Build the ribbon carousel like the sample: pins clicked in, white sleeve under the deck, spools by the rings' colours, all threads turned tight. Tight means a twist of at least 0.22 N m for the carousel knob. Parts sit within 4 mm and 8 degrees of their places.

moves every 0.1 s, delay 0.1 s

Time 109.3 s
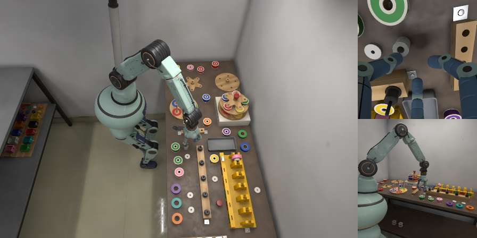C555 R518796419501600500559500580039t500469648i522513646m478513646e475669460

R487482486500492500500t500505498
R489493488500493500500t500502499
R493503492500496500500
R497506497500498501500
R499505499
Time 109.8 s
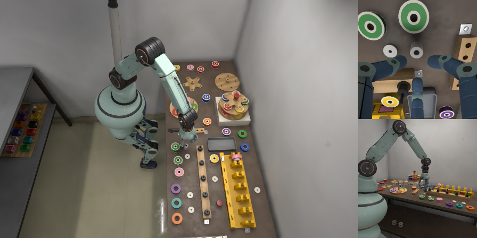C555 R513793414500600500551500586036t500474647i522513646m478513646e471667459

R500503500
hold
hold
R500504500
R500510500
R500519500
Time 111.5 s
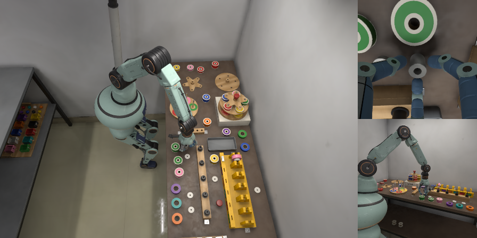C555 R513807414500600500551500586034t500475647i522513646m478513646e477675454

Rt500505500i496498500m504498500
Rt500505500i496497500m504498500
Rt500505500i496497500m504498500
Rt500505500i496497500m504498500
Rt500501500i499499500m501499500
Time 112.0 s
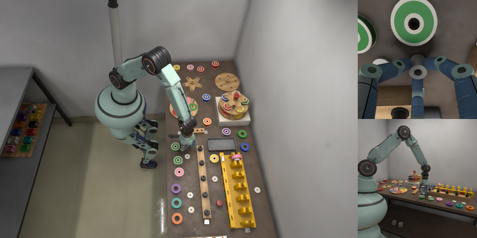C555 R513807414500600500551500586022t500482647i517510647m483510647e478675454

Rt500505497i493496496m507496496
R500500500t500510495i487492493m513492493
R500495500t500513493i483490490m516490490
R500489501i484491491m515491492
R499478508t500512494
R499469517500501500500
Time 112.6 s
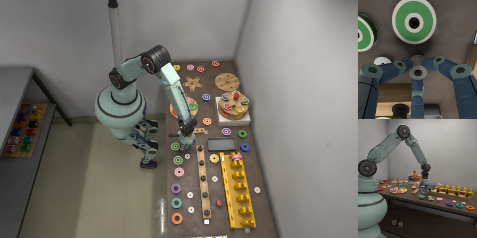C555 R513804414500600500551500586019t500483646i516509646m484509646e475672456

R499469531500502500500
R499473542500502500500
R499478548500503500500
R499480551501503500500
R499482551501503500500
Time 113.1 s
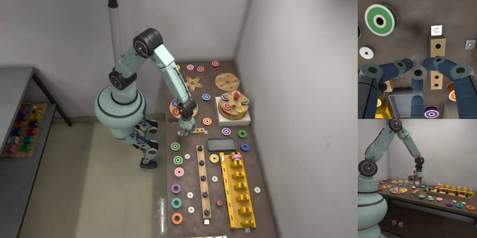C555 R512789435501600499555501584019t500483646i516509646m484509646e466659473

R499482550
R499482551501502501500
R499482551501503501500
R499482550501503500500
R499482550501503500500
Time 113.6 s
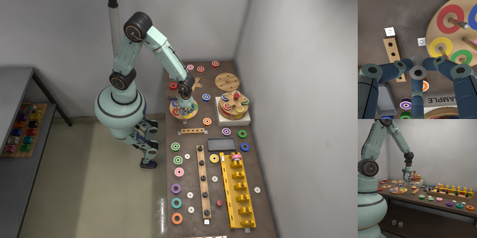C555 R512778463500600499559501581019t500483646i516509646m484509646e454652487

R499484546501503500500
R499488542501502500500
R500496533501502501500
R500503521
R500505510
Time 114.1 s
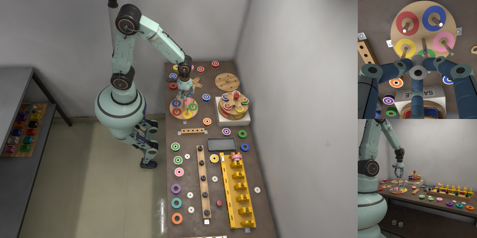C555 R511773485500600499562501578019t500483646i515509646m484509646e448650492

R500505503
hold
R501501500
hold
hold
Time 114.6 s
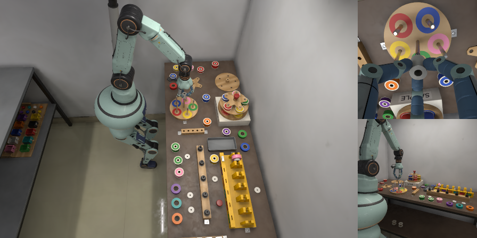C555 R511774486500600500562500578019t500483646i515509646m484509646e449651492

R500504500
R500508500
R500509500
R500509500
R500510500
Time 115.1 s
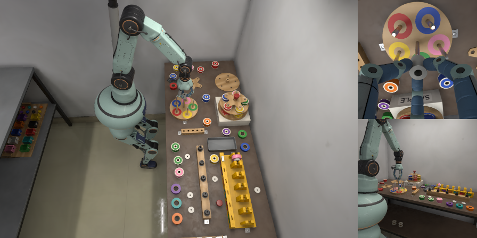C555 R511778486500600500562500578019t500483646i515509646m484509646e452651492

R500509500
R500507500
R500505500
hold
R500501500
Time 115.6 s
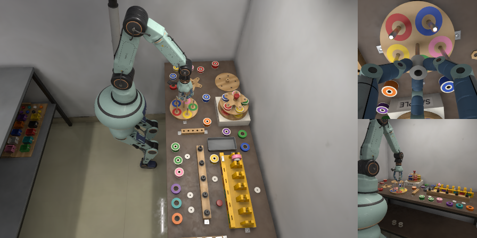C555 R511782486500600500562500578019t500483646i515509646m484509646e455652492

hold
hold
R500505500t500511495i484492491m516492492
R500511500
R500519500
R501526500
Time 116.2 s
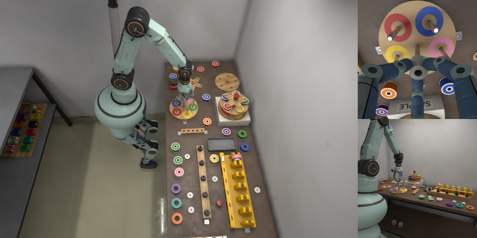C555 R511785486500600500562500578019t500483646i515509646m484509646e459654491

R501530500
R501528500500500499500
R500524500
R500517500
R501511500
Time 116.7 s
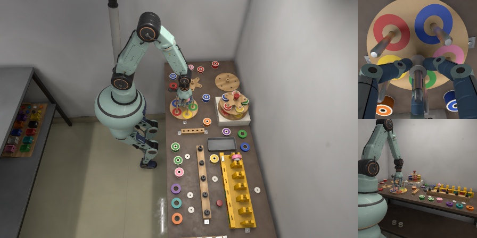C555 R511799486500600500562500578019t500483646i516509646m485509646e471660490

R501507500
hold
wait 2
Rt500506497i491496496m508496496
R500499500t500499500i499500500m501500500
Rt500498500i502501500m498501500
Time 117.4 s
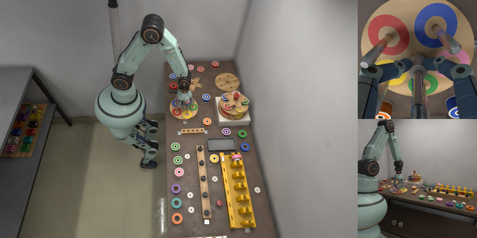C555 R511802486501600500562500578020t500482646i516509646m484509646e472661490

Rt500496500i503502500m497502500
Ri503502500m497502500
hold
R500499500t500498500
R500494500
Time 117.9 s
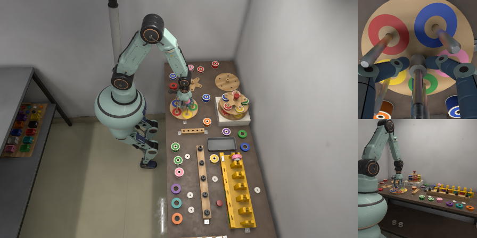C555 R511802486501600500562500578029t500478646i520511647m481511646e472661490

R500488500
R500478500m499500500
R500469500i501501500
R500465500t500499500
R503466502
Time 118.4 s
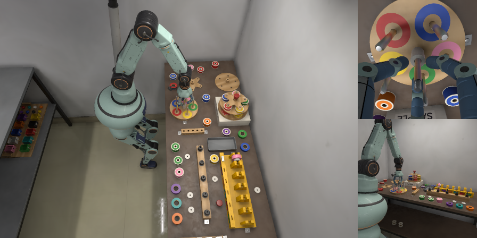C555 R511790486501600500562500578031t500477646i520511647m480512646e460655491

R515475508500499501500
R528486514500497501500t500494500i505503500m494503500
R540496520500496500500t500485500i513508500m487508500
R546503524500495500500
R548507525500495500500
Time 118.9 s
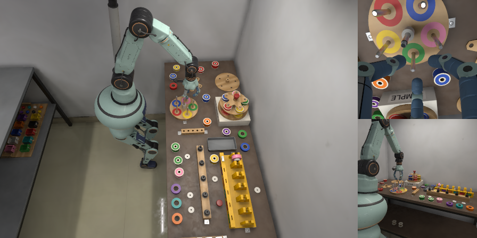C555 R525781493500600499559500581050t500466646i528516647m472516647e466657494

R548508525500495499500m496502500
R543512522501495499500
R538516519501496499500
R525519512
R512519506500499499500
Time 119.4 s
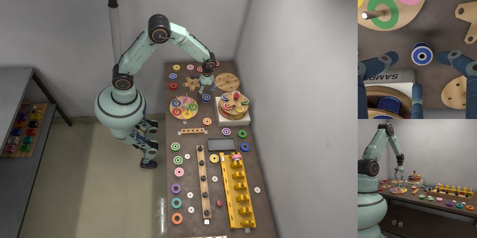C555 R548788505500600500552500586062t500461646i534520647m466519647e483669498

R504514502
R501507501
R500503500
hold
hold
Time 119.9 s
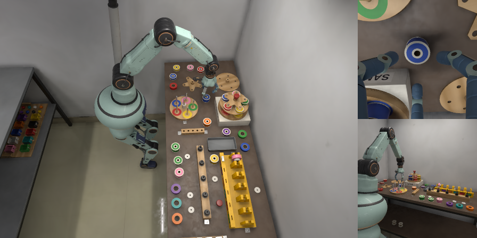C555 R550793506501600500551500586062t500461646i534520647m466519647e486671499

hold
R500505500
R500511500
R500521500
R500529500
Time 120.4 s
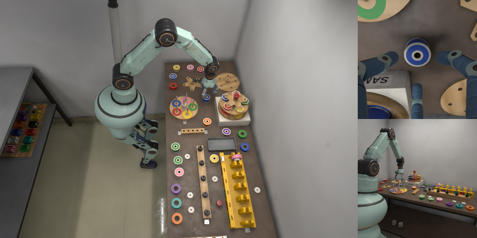C555 R550798506501600500551500586062t500461646i534520647m466519647e488674499

R499527500
R499521500
R500514500
R500508500
hold
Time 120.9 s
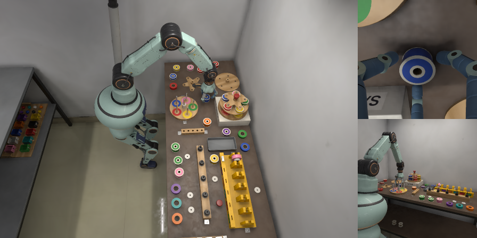C555 R550808506501600500551500586062t500461646i534520647m466519647e493679500

hold
R500500500
hold
Rt500504500i495497500m504498500
hold
R500501500t500504500m504498500
Rt500504500i495497500m504498500
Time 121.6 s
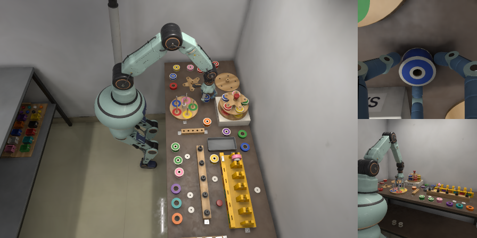C555 R550809506501600500551500586054t500465646i530517647m470517647e494679500

Rt500504500i495497500m504498500
Rt500504500m504498500
Rt500501500i499499499m501499500
Rt500505498i492495497m507496497
Rt500510497i486492495m513492495
Rt500513496i482490493m517490493
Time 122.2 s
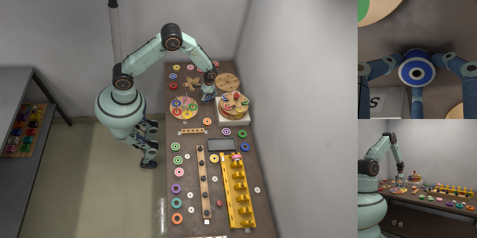C555 R550809506501600500551500586047t500468646i527515647m473516646e494679500

R500496500t500513496
R500489500i484491493
R498478499
R494468498
R484461496
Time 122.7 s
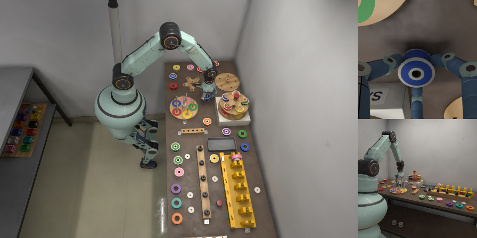C555 R549802506501600500551500586046t500468646i526515646m473515646e488674499

R475460495
R466466493500501500500
R458473491
R454482490500501501500
R452488489500501501500
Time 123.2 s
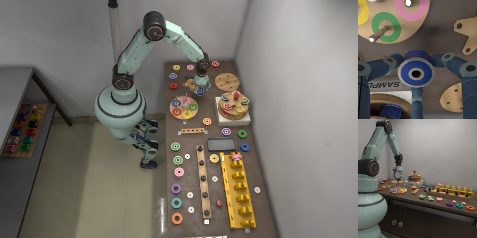C555 R532784502502600500552499585046t500468646i526515646m473515646e468658496

R450490489500502501500
R451491489
R455493490500501501500
R462497492
R472502494500501501500
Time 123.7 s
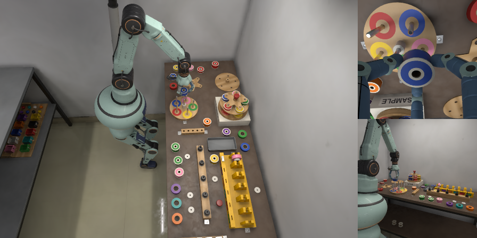C555 R506779496501600500554499584046t500468646i526515646m473515646e447650493

R483506496
R493507498
R498506499
R500503500
hold
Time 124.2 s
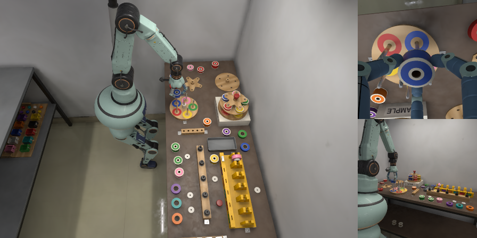C555 R500782495501600500555500584046t500468646i526515646m473515646e446650493

hold
R499504501
R499508501
R499510501
R499512500
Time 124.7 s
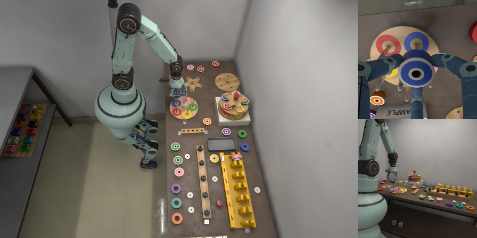C555 R499784495500600500555500584046t500468646i526515646m473515646e449650493

R500517500
R500522500
R500526499
R500529499
R500525500m517492494
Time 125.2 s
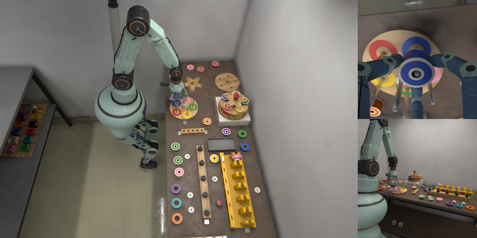C555 R499796495500600500555500584046t500468646i526515646m473515646e462655494

R499519500
R499512500
R500507500
R500503500
hold
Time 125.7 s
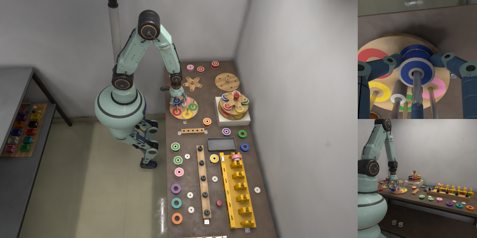C555 R499804495501600500555500584046t500468646i526515646m473515646e469659494

hold
Rt500510497i488493496m513493496
R500499500t500503499i496498499m504498499
Rt500499500i501500500m499500500
Rt500497500i502501500m497501500
Rt500495500i504502500m496502500
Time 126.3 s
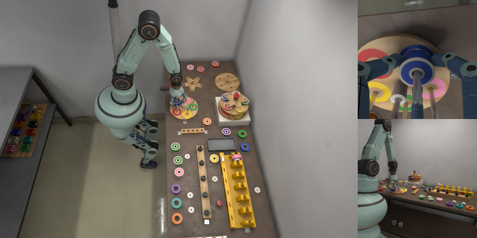C555 R499803495501600500555500584050t500467646i528516647m471516647e469659494

Rt500494500i506504500m496503500
Rt500497500i505503500m497502500
R500499500
R500495500i501500500
R500489500
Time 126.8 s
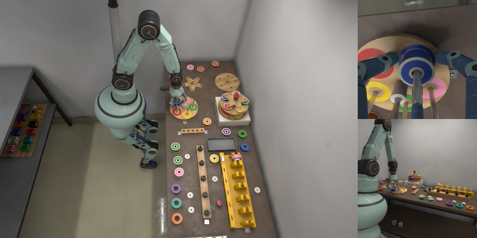C555 R499803495501600500555500584060t500462646i533519647m467519647e468658494

R500478500
R500468500
R499463499
R499463496
R500469482
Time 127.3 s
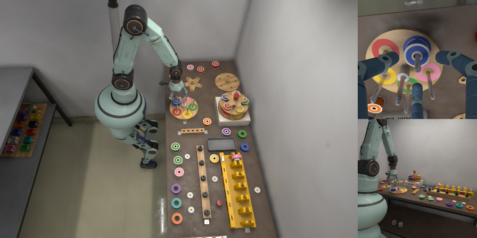C555 R499786494501600500554499584060t500462646i533519647m467519647e450651493

R500478467t500499500i500501500m499501500
R500491456500499500500
R500501449
R499506445
R499507445499499501500
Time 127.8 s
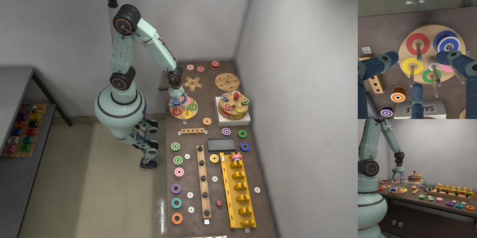C555 R499781470501600501554499584062t500461646i533519647m466520647e447650489

R498508445
R499508445499499500500
R499508445
R499508445
R499508445498499500500
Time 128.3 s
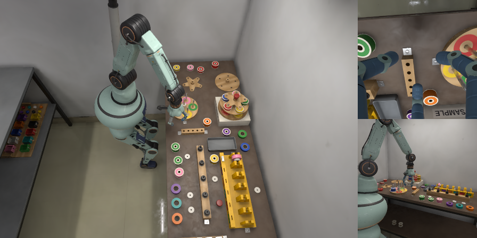C555 R498785440500600501552499585062t500461646i533520647m466520647e457654477

R499508445
R500509450
R500510455499499500500
R500512466
R499513479
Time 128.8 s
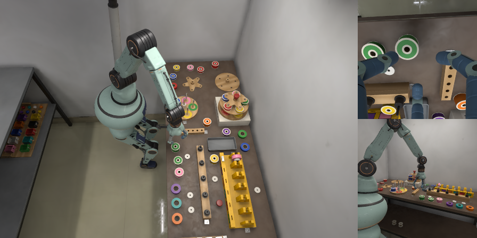C555 R497790415500600500551500586062t500461646i533520647m466520647e463662462

R499511491
R500507497
hold
hold
hold
R500505501
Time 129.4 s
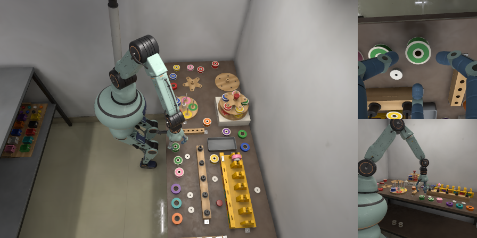C555 R497793412500600500551500586062t500461646i533520647m466520647e465664459

R500512501
R500521500
R500529500
R500527500
R500521500
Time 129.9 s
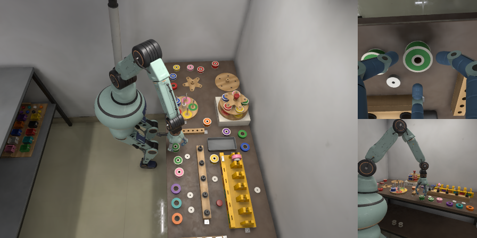C555 R497803413500600500551500586062t500461646i533520647m466520647e470669453

R500513500
R500507500
R500503500
hold
hold
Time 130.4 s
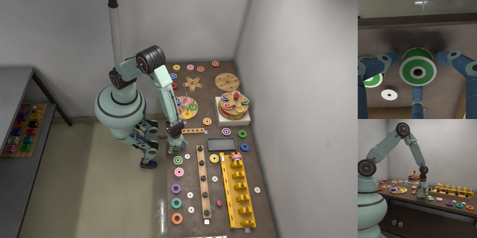C555 R497809413500600500551500586062t500461646i533520647m466520647e472672452

hold
Rt500504500i495497500m504497500
R500501500
Rt500504500m504497500
Rt500504500i495497500m504498500
Rt500504500i495497500m504498500
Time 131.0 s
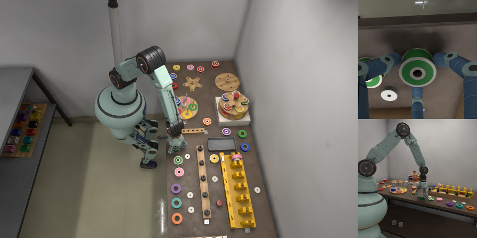C555 R497809413500600499551500586051t500466646i528517647m471517647e472672451

Rt500504500i495497500m504498500
Rt500502500i497498499m503498499
Rt500507498i490494496m510495497
R500499500t500512496i484491493m516491494
R500495500t500513495i483490492m517491493
R500490501
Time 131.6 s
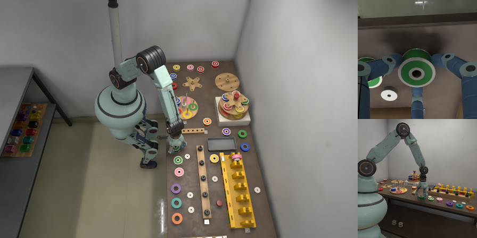C555 R497808413500600500551500586046t500468646i526515647m473515646e471671452

R502480506500499500500t500512496
R505471515500497500500
R511471528500494500500
R516475539500491500500
R517480544500490501500
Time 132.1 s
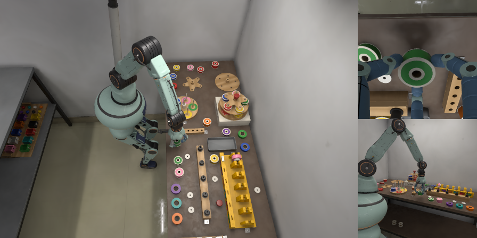C555 R501796422501600499545501589046t500468646i526515646m473515646e467662464

R518483546501490500500
R519484547501489500500
R518484546501489500500
R518485546501490500500
R518485546501490500500
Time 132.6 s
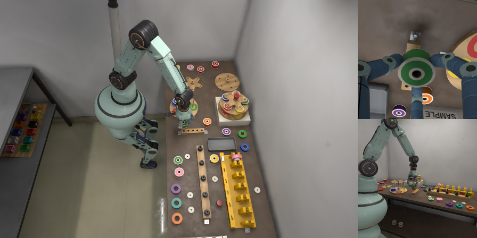C555 R511786447500600499526501597046t500468646i526515646m473515646e463657479

R519485546501490500500
R519484547501490500500
R519484547501489500500
R518486545501490500500
R517491543501490500500
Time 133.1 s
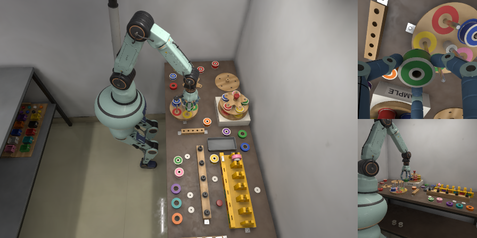C555 R521778473500600499507501600046t500468646i526515646m473515646e460654489

R515498537501492500500
R511507525500495500500
R506514513500497500500
R502512505
R500507501
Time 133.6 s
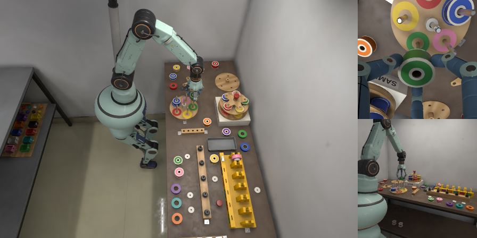C555 R527780487500600499496501600046t500468646i526515646m473515646e465657492

R500502499501500499500
hold
R500500500
hold
R500501500
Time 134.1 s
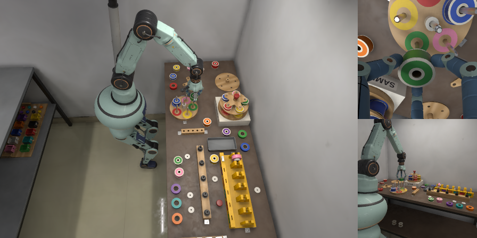C555 R527781487500600500496500600046t500468646i526515646m473515646e465657491

R500503500
R500506500
R500509500
R500511500
R500512500
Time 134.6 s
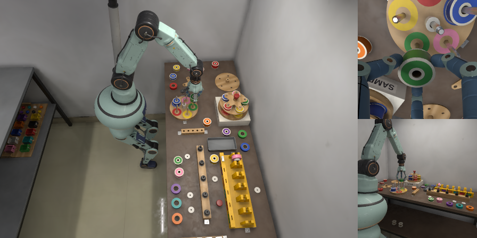C555 R527785487500600500496500600046t500468646i526515646m473515646e468658491

R500513500
R500519500
R500525499
R500527499
R500525499
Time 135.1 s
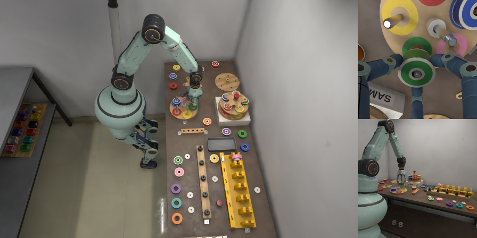C555 R527797487500600500496500600046t500468646i526515646m473515646e476663491

R499520500
R499514500
R500510500
R500505500
R500502500
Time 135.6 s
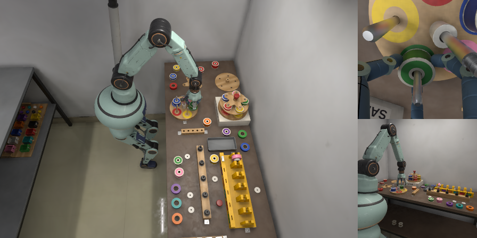C555 R526804487500600500496500600046t500468646i526515646m473515646e481667491

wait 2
Rt500506498i492495497m508496497
R500499500t500501500i499500500m501500500
Rt500498500i502501500m498501500
Rt500496500i503502500m497502500
Rt500496500i503502500m496502500
